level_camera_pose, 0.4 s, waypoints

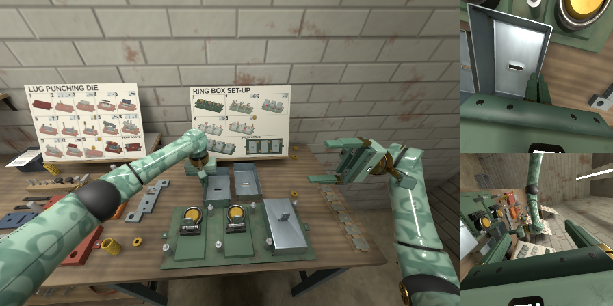R 230 278 280, -100 -1 -6, 1 -100 1, 110. L -101 514 400, 6 100 -6, -100 5 -4, 2. Base. Camera 570, 0 65 76, 100 0 0
R557569320400499494501400501110 L475628350506600494400505496002 B500500500

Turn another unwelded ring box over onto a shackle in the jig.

L476600346523597494403523495000
